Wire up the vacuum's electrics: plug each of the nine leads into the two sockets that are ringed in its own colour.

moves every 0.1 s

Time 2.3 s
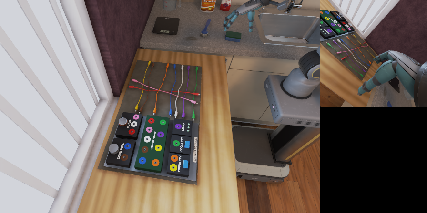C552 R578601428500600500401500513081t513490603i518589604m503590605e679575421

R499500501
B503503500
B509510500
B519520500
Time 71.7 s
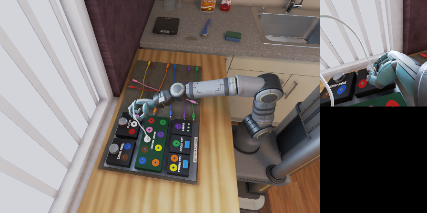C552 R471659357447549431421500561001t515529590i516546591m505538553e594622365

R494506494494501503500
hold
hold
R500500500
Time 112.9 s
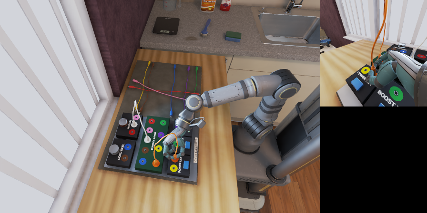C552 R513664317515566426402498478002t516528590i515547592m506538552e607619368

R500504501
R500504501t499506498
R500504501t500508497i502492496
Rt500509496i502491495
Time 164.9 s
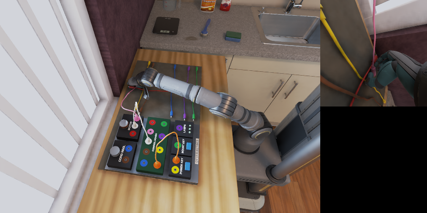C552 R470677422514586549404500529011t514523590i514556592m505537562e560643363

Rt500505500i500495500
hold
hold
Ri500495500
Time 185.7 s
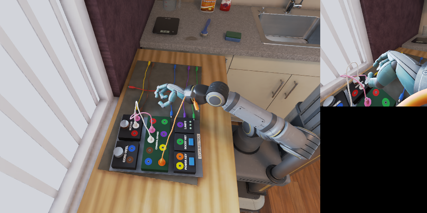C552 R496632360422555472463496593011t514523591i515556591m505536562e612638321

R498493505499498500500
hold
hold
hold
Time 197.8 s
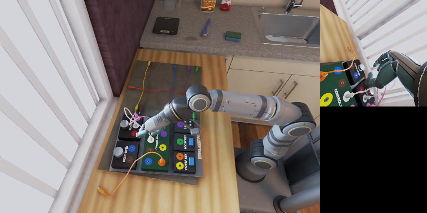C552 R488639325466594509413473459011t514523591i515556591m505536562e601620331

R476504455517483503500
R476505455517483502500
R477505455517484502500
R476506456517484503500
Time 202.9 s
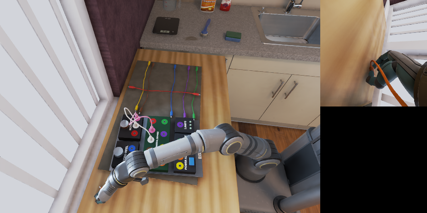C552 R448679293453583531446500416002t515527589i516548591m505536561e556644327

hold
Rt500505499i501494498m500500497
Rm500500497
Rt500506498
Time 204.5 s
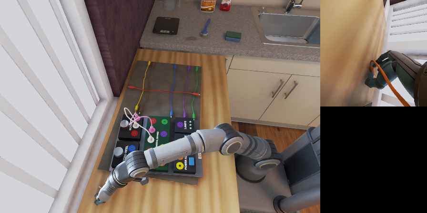C552 R448679293453583531446500416010t514523590i515555592m505536560e556644327

hold
Rm500501502
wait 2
Rt500504500i500495500
hold
Rt500504500i500495500
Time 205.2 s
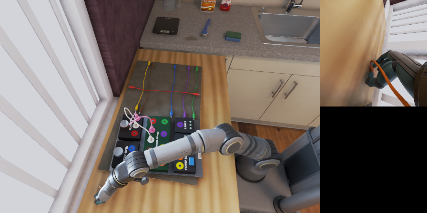C552 R448679293453583531446500416007t514525590i515553592m505537562e556644327

Ri501495500
Rt501502500i501495500
Rt500502500i500495500
Rt500498500i500499499
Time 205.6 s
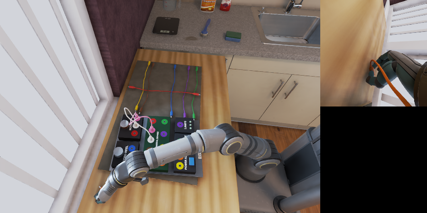C552 R448679293453583531446500416003t515527590i515548592m505537562e556644327

Rt500500499i500498498m500500499
Rt500503498i501496497m500500497
Rt501505497i501495497
Rt501505498m500500497
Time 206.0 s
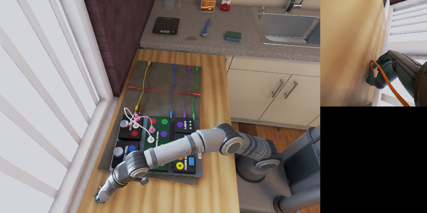C552 R448679293453583531446500416003t514527590i516547591m505537560e556644327

Rt501506498i501494498m500500497
hold
Rm500500497
hold
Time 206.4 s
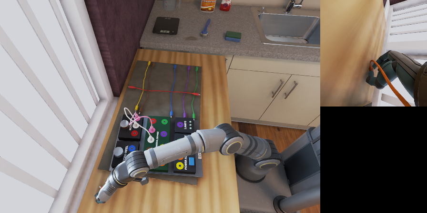C552 R448679293453583531446500416003t515527590i516547592m505537557e556644327

hold
Rt500503499i500497499
Rt500500499i500499500m500500501
Rt500499500i500501500
Rt500498500i500502500
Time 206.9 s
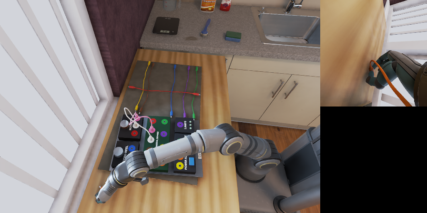C552 R448679293453583531446500416003t515526590i515547592m505537556e556644327

Rt500497500i500503499
Rt500496500i500503500
Rt500496500i499507500m500500502
Rt500499500m500500504
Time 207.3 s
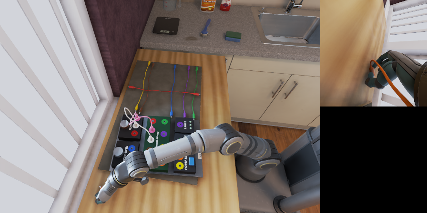C552 R448679293453583531446500416009t514522590i515551592m505537557e556644327

Rm500500505
hold
hold
Rm500500501
Rt500501501
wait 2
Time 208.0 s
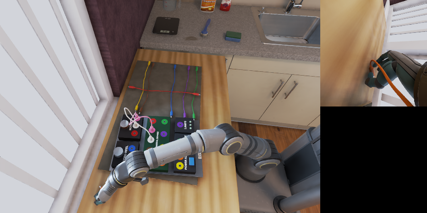C552 R448679293453583531446500416011t514523591i514556592m505537562e556644327

Rt500505500i500495500
hold
Ri501495500
Ri501494500
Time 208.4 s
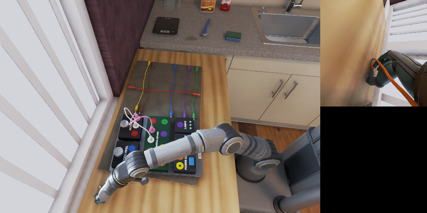C552 R448679293453583531446500416005t514527591i515551592m505537562e556644327

Ri501494500
Rt500501500i500497500
Rt500500499i500497498
Rt501504498i501495497m500500498
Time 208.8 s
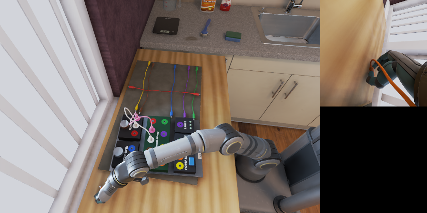C552 R448679293453583531446500416003t514527591i515548592m505537562e556644327

Rt501507497i502492496m500500497
Rt501507497
Rm500500497
Rm500500497
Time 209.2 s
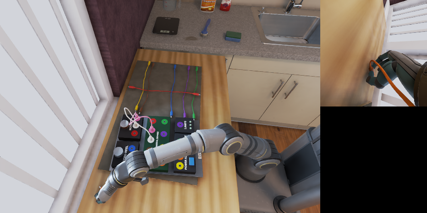C552 R448679293453583531446500416002t514527591i517547592m505537558e556644327

Rt501507497
Rm500500497
hold
hold
R500497501t502511495i501490494m500501498
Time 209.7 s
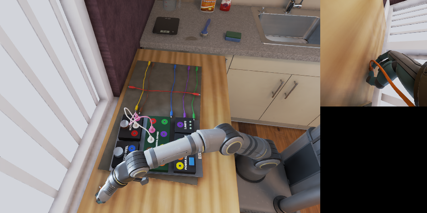C552 R448679293453583531446500416002t514527591i517547592m505537555e556644327

R501493501t502514493i502487492
R500487501
R501483500t502515492m500500499
R500484500
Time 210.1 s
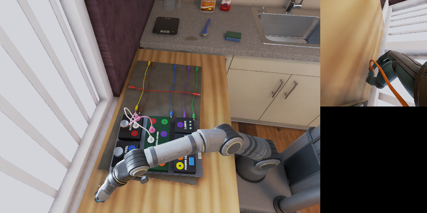C552 R448675293453583531446500416003t515527591i515547592m505538553e556644327

R500487501
R500492501
hold
hold
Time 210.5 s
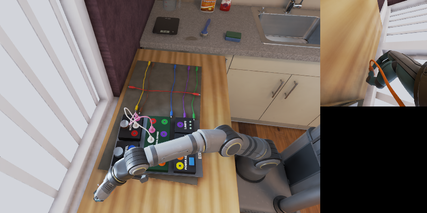C552 R448673293453583531446500416003t515527591i515547592m505538553e556645326

R500499501
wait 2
R500502501
R500504501
R500508501
R500510501
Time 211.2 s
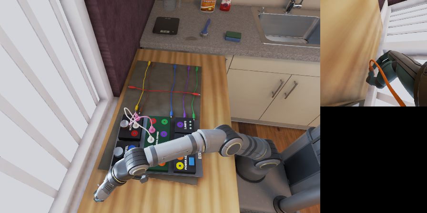C552 R448674293453583531446500416003t515527591i515547592m505538553e556645326

R500512501
R501512501
R501510501
R500507501
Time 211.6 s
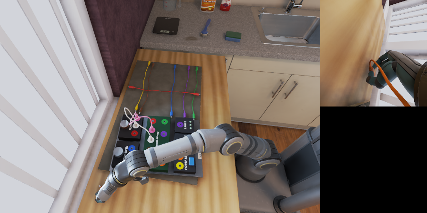C552 R448677293453583531446500416003t515527591i515547592m505538553e556644327

hold
R500502500
hold
hold
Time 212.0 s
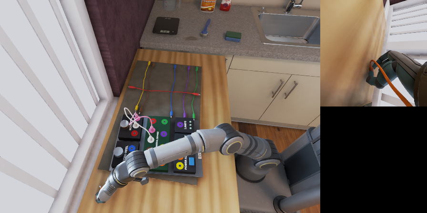C552 R448679293453583531446500416003t514527591i515547592m505538553e556644327

hold
R500500501t501508496i502493496
Rt501500500i500499500
Rt500499500i500501500
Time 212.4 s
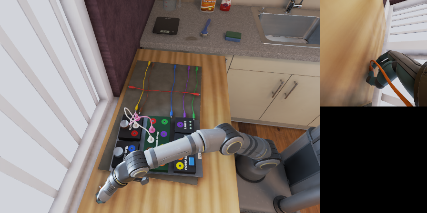C552 R448679293453583531446500416003t515527591i516547592m505538553e556644327

Rt500498500i499502500
Rt500497500i499503500
Rt500497500i499503500
Rt500494500i499508499m500499503
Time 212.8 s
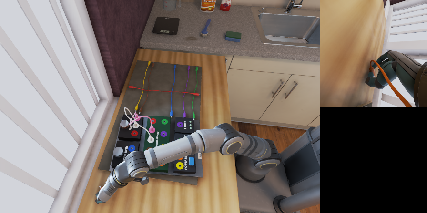C552 R448679293453583531446500416008t514523591i515550592m505538553e556644327

Rt500498499i499506499m500499506
Rt500500499m500499507
hold
Rm500500504
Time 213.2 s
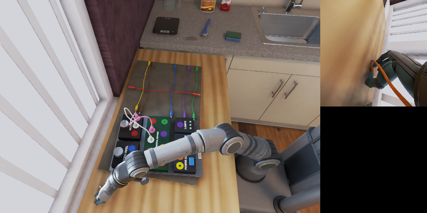C552 R448679293453583531446500416011t514523590i514556591m505536560e556644327

R501500500
hold
R501501500
hold
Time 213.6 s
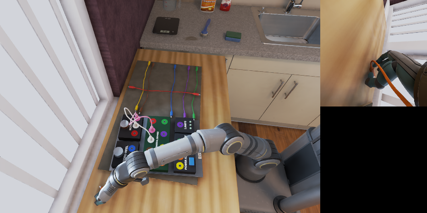C552 R448679293453583531446500416011t514523590i514556591m505536562e557644327

hold
hold
R500501501t500502500i500497500
Rt500504500i500495500
Rt500504500
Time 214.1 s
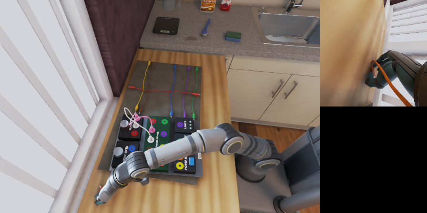C552 R448679293453583531446500416009t514524590i515554591m505536562e557644327

Rt500504500i500495500
R500498501i500495500
R500494501
R500488501t500500501i500497500
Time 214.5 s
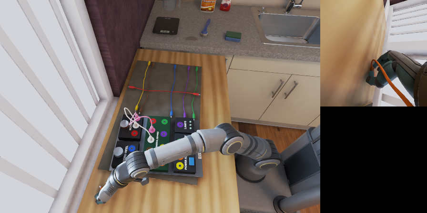C552 R448679293453583531446500416003t514527590i515549592m505536562e557644327

R501484501t501502499i501496498
R500484501t501507496i502492495m500500498
R500487501t501512493i502488493m500500497
R500491501t501512494i502489494
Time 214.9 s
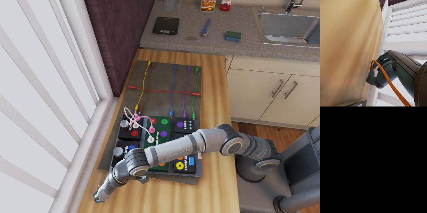C552 R448674293453583531446500416002t515528590i517548591m506536560e556644326

Rm500500497
Rt502512494i500488493m500500497
Rt502513493
Rt502514493i502487492m500500497
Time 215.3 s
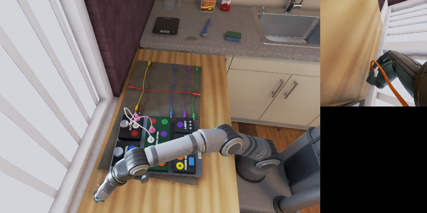C552 R448673293453583531446500416002t514528591i515548592m506536557e556644326

hold
R503495500498501499500m500500498
R509487500495503497500i501487492m500501498
R518475500490505494500
